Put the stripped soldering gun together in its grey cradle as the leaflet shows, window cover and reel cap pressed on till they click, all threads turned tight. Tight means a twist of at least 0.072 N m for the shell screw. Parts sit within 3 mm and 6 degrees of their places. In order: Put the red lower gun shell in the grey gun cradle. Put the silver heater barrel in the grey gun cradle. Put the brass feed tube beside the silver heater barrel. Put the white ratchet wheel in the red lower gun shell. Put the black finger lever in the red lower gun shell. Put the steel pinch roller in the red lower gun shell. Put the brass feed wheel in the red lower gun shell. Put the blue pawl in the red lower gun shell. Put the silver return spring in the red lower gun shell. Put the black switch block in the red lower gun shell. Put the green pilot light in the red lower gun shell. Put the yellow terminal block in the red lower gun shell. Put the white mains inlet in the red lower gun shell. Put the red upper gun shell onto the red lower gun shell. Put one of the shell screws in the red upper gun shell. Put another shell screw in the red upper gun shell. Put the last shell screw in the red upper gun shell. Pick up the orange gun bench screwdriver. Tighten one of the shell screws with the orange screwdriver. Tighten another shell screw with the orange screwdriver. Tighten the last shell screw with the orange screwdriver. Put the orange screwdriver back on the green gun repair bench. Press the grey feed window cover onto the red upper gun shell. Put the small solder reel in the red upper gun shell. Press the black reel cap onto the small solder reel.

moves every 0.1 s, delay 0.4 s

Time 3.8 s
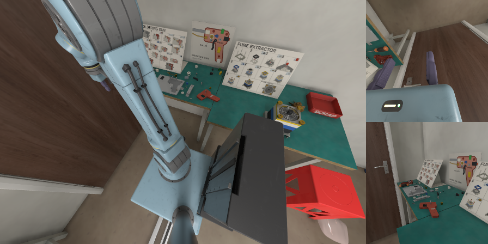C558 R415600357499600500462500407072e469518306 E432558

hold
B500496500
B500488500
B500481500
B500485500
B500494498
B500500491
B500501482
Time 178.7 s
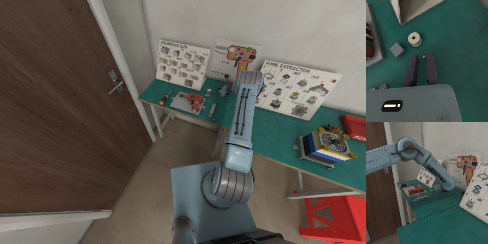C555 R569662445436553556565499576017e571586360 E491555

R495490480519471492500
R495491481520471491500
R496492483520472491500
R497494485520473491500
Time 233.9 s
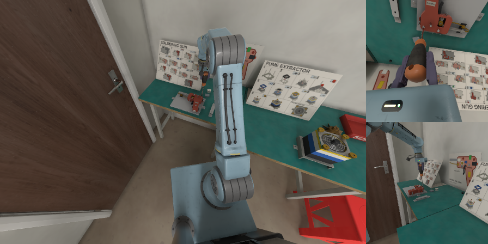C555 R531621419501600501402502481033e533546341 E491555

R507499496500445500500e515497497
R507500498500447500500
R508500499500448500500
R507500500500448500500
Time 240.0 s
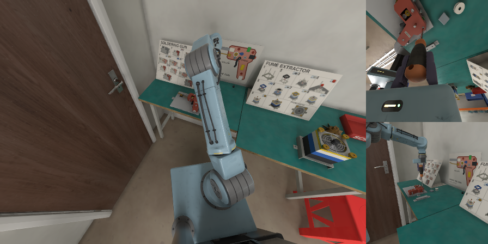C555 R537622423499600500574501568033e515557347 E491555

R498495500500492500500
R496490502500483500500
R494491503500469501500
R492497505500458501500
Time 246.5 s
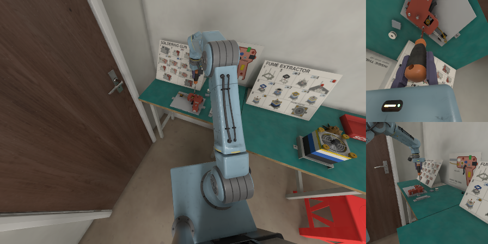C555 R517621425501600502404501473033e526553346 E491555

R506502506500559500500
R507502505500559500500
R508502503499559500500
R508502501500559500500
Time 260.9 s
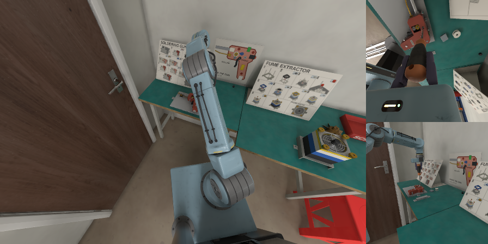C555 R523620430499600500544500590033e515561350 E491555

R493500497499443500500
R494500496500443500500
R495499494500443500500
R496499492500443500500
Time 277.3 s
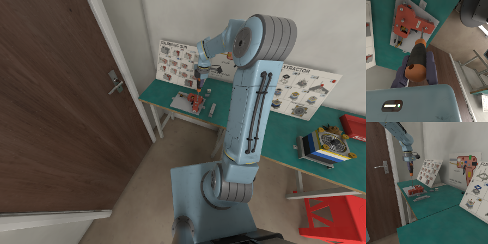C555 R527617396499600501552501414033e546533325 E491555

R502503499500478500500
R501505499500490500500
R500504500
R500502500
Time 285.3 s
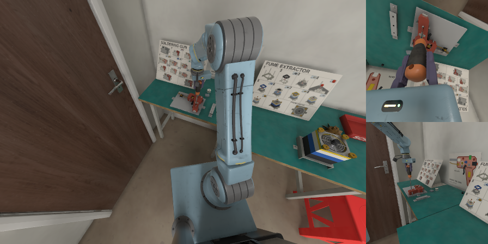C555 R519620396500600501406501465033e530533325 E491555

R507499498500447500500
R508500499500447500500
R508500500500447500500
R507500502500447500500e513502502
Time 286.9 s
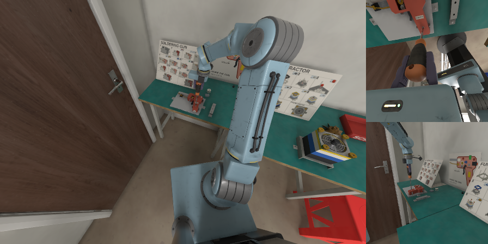C555 R526622396499600501589501454032e549534327 E491555

R492501498499554500500
R492501499500553500500
R493501501500553500500
R493501503500553500500
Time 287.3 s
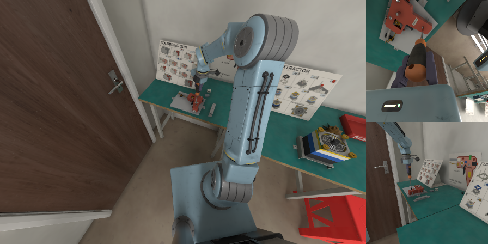C555 R524622394500600502530502405032e542532325 E491555

R493501504500555500500
R494501505500555500500
R496501507500556500500
R497501507500556500500
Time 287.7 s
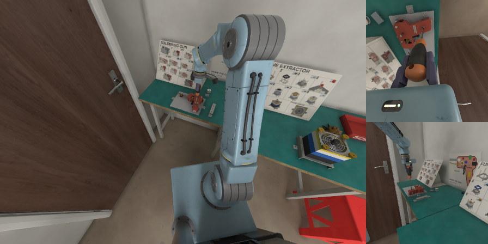C555 R521622394500600502453502412032e535532324 E491555

R498501508500557500500
R500502508500556500500
R502502508500556500500
R503502507500556500500
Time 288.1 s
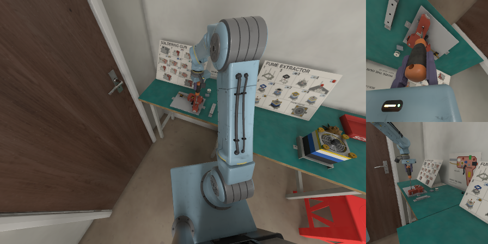C555 R519622397501600501403501476032e528533325 E491555

R505502506500556500500
R506502505499556500500
R507502504499555500500
R507502502500555500500
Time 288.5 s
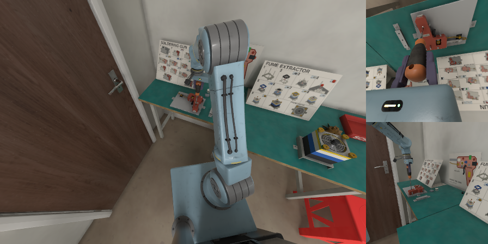C555 R519622400500600501417500556032e521536327 E491555

R508502500500555500500
R507502499500550500500
R504502500499530500500
R502502500499511500500
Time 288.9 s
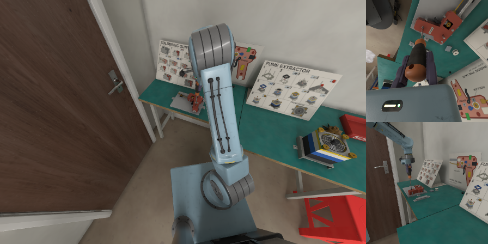C555 R522622402500600500487500599032e515539328 E491555

hold
hold
R499499500500497500500
R499496500500493500500
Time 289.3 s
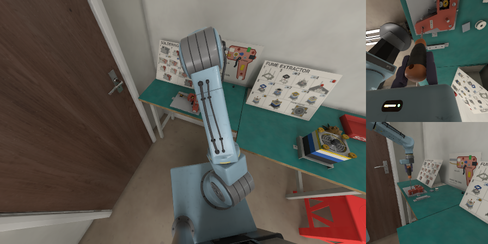C555 R524622402499600500535500594032e511540329 E491555

R497495500500479500500
R495497500500464500500
R494499500500453500500
R493500499500446500500
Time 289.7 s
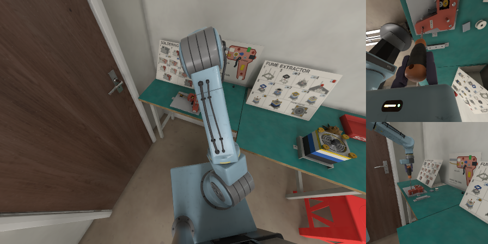C555 R524621402499600500531500595033e512540328 E491555

R493500497500444500500
R493499495500443500500e511495497
R495499494500442500500
R496500493500442500500
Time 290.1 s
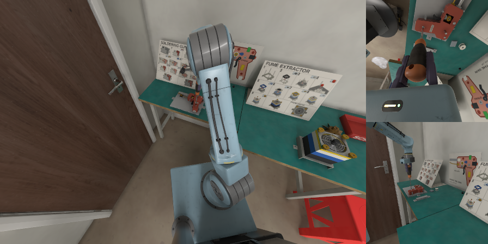C555 R521620402500600500465500594033e517538328 E491555

R498500492500443500500
R499500492500444500500
R501499493500444500500
R503500493500443500500
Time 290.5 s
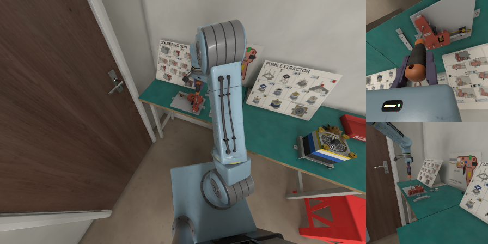C555 R519620399500600501406500534033e523535326 E491555

R504500493501443500500
R505499494501446500500
R506499495500446500500
R507500497500448500500
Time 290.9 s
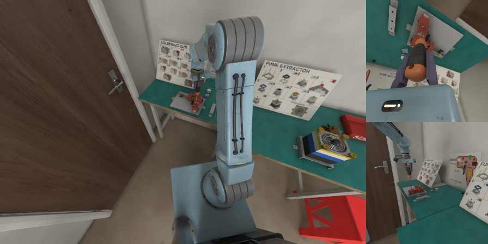C555 R519620396500600501413501451033e530533325 E491555

R507500499500447500500
R507499500500447500500
R507500502500449500500
R507500503500449500500
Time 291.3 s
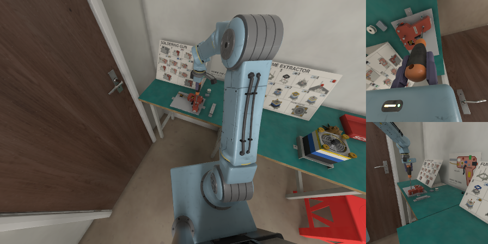C555 R522620394500600502475502403033e537531323 E491555

R507500504500448500500
R505501505500448500500
R504501505500451500500
R503503504500464501500
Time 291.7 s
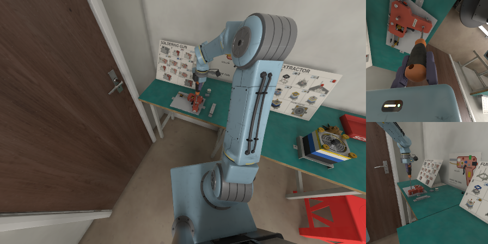C555 R525620394500600502551501414033e544532325 E491555

R502503502500482501500
R500503500500502500500
R498502498500519500500
R497501496500536500500
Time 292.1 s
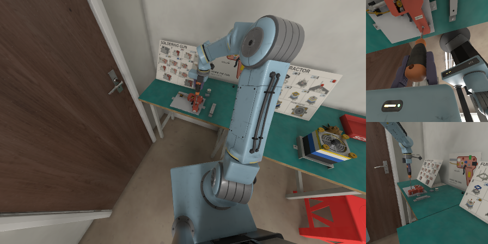C555 R527621396499600501594501466033e551534327 E491555

R495502495500547500500
R494502495500553500500
R493502496500553500500
R493502497500553500500
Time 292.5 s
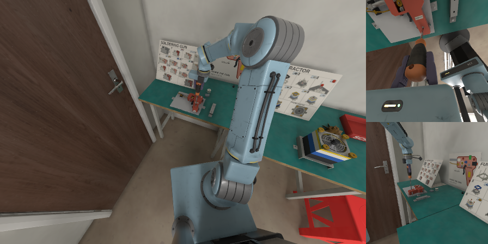C555 R526622396499600501583502445032e549534327 E491555

R492502499500553500500
R492502500500553500500
R493502502500552500500
R493502504500554500500
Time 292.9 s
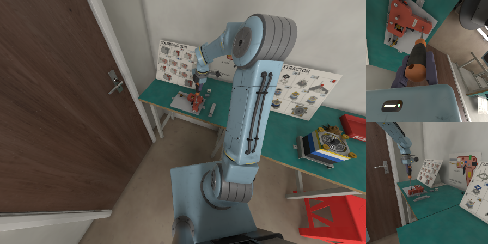C555 R523622394500600502519502402032e542532324 E491555

R494502505500556500500
R495502506500556500500e479504503
R496502507500555500500
R498502508500556500500
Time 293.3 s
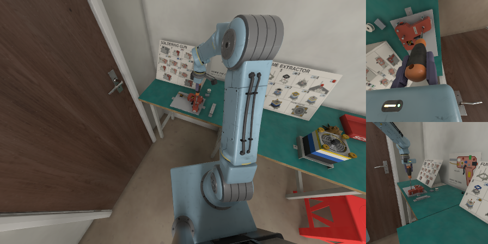C555 R520622394500600502442502418032e534532324 E491555

R499502508500556500500
R501502508500556500500
R502502508499556500500
R504502506500555500500
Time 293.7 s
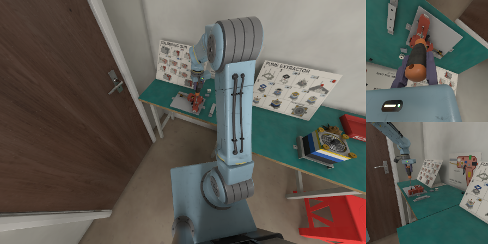C555 R519622397501600501401501489032e526534325 E491555

R506502505500557500500
R507502504500556500500
R507502503499556500500
R507502501499556500500
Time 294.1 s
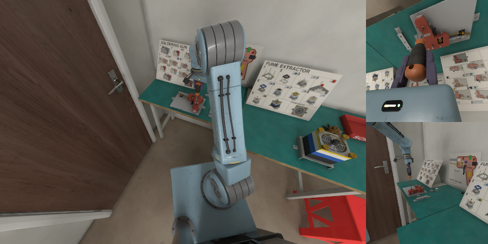C555 R519622400500600501425500566032e520537327 E491555

R508502500499555500500
R506502499500539500500
R502502499500517500500
hold
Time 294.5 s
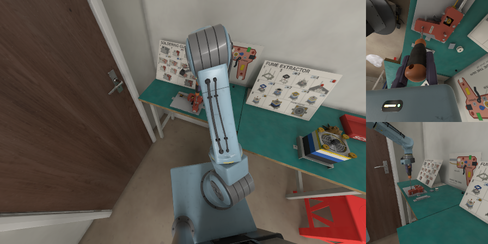C555 R523622402499600500500500600032e513539328 E491555

R500502500499500500500
hold
hold
R499499500500498500500
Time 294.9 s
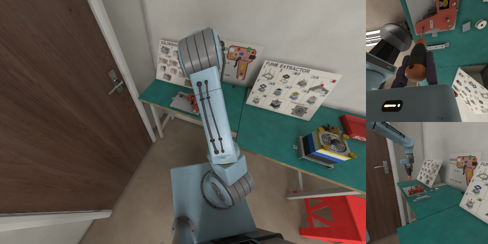C555 R524622402499600501534500594032e511540328 E491555

R499496500500493500500
R497496500500479500500
R496497501500465500500
R493499500500453500500
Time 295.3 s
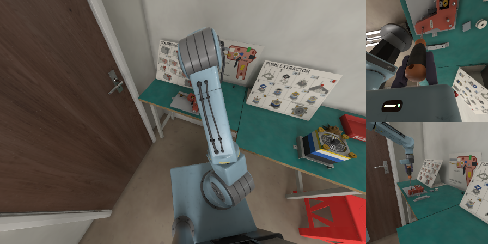C555 R524622402499600500534500594032e511540328 E491555

R493499498500446500500
R493500497500443500500
R493499496500443500500
R494500494500443499500
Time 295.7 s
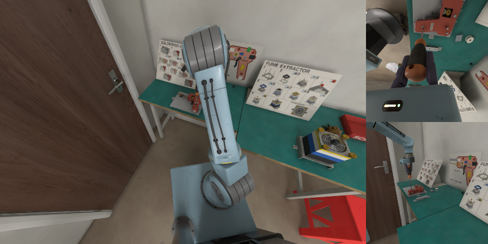C555 R522620402499600500486500599033e515538328 E491555

R496500493500443499500
R498500492500443500500
R500500492500443500500
R501499492500442500500
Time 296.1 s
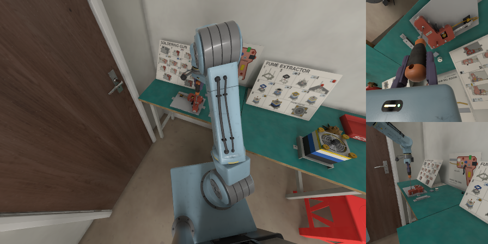C555 R519620400500600501416500554033e521536327 E491555

R502499492500442500500e513495496
R504499494500444500500
R505500494500445500500
R507500496500447500500
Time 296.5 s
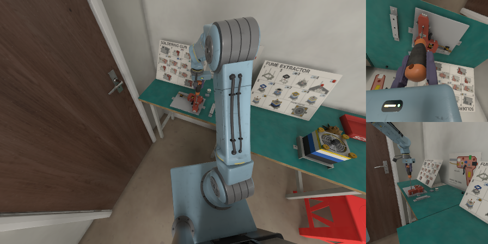C555 R519621397501600501404501471033e529533325 E491555

R507500497500447500500
R507500498500449500500
R507500500500448500500
R507499502500447500500
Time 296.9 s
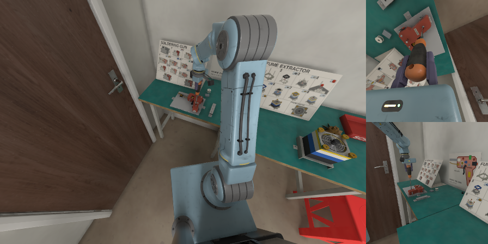C555 R521621394500600502458502409033e535532324 E491555

R507500503500448501500
R507500504500449501500
R506500505500448500500
R504501505500452500500
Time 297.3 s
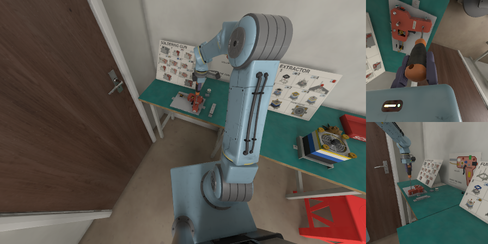C555 R524621394500600502534501406033e542532324 E491555

R502503504500465500500
R501504503500481500500
R500503500500501500500
R499502497500519500500
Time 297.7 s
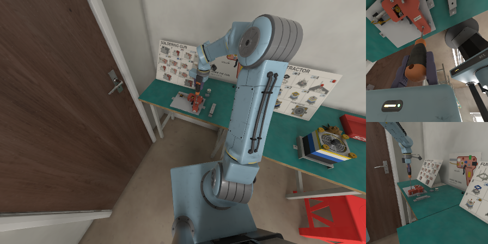C555 R526621396499600501589501455033e549534327 E491555

R497502495500536500500
R495502495500548500500
R494502495500553500500
R493502496500553500500
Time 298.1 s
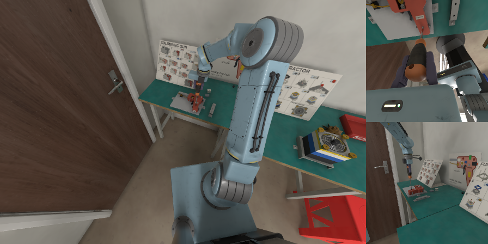C555 R526622396499600501591501458032e549534327 E491555

R493502498500553500500
R492502499500554500500
R492502500500554500500
R493502502500553500500
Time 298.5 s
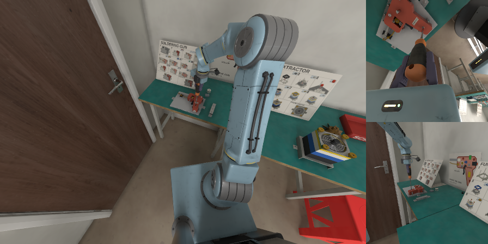C555 R524622394500600502539502408032e543532325 E491555

R493502504500555500500
R494502505500556500500
R495502506500556500500
R496502507500556500500
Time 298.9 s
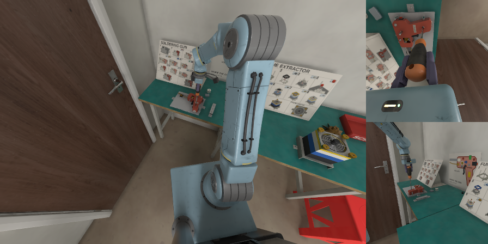C555 R521622394500600502461502408032e536532324 E491555

R498502508500557500500
R499502508500557500500
R501502508500557500500e480507504
R502502508500556500500
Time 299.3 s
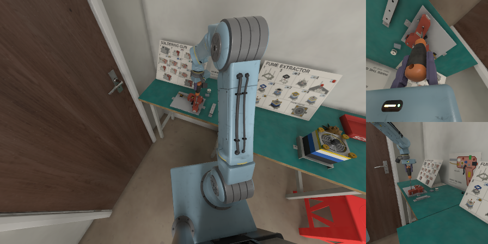C555 R519622396500600501405501467032e528533325 E491555

R504502506500556500500
R506502506500556500500
R507502504499556500500
R507502503499557500500
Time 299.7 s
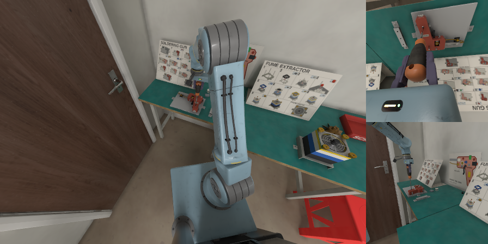C555 R519622400500600501413500549032e521536327 E491555

R507502501500557499500
R507502500499555499500
R506502499499540500500
R503502499500518500500
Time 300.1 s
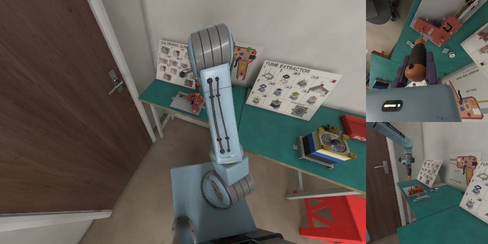C555 R522622402499600500479500598032e515539328 E491555

hold
hold
R500499500499498500500
R499496500500494500500
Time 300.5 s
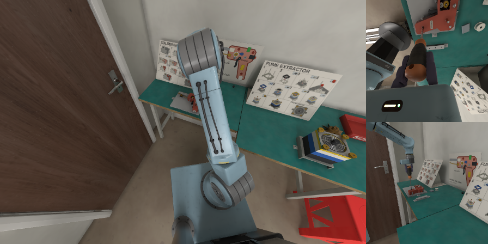C555 R524622402499600500534500594032e510541329 E491555

R497496500500480500500
R495497501500464500500
R494499500500453500500
R493499498500446500500
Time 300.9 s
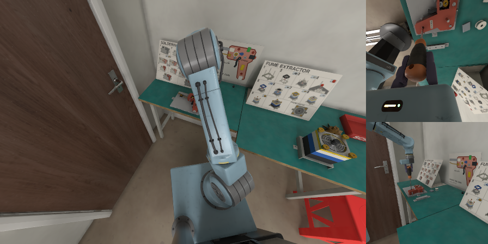C555 R524621402499600500531500595032e510540328 E491555

R493500496500443500500
R493500496500444500500
R494499495500443500500
R496499493500443499500
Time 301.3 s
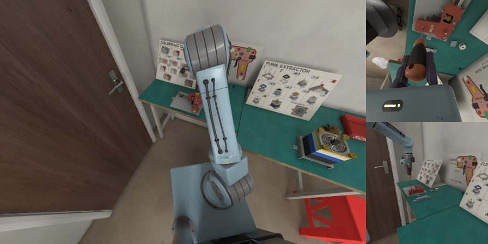C555 R521621401500600500465500594033e516538328 E491555

R498500492500443500500
R499500492500443500500
R501499492500443500500
R502499492500443500500
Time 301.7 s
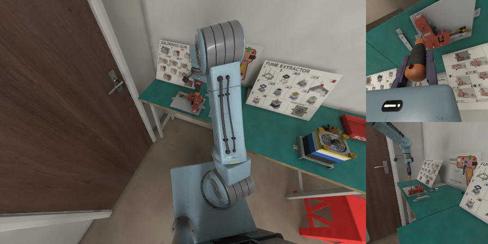C555 R519621399501600501406500535033e523535326 E491555

R504500494500443500500
R505500495500445500500e513496497
R506500496500447500500
R507500496500447500500
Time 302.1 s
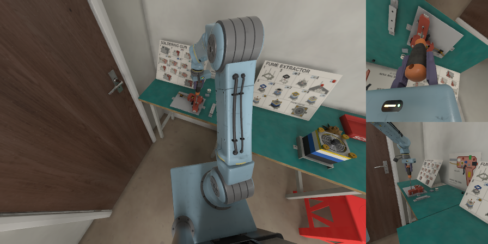C555 R519621396500600501413501451033e530533324 E491555

R508500498500448500500
R507499500500449500500
R507500502500448500500
R507500503500448501500
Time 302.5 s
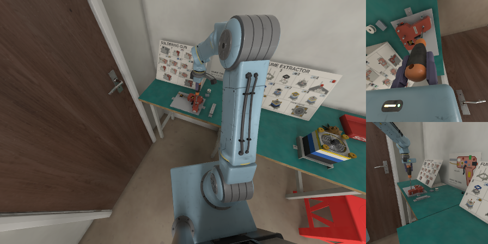C555 R522621394500600502476502403033e536532324 E491555

R507500504500448501500
R505500505500449500500
R504501505500451500500
R502503504500465500500
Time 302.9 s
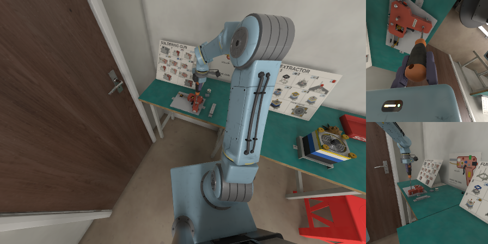C555 R525621394500600501552501414033e544532325 E491555

R502504503500481500500
R500503500500501500500
R499502497500519500500
R497502495500536500500
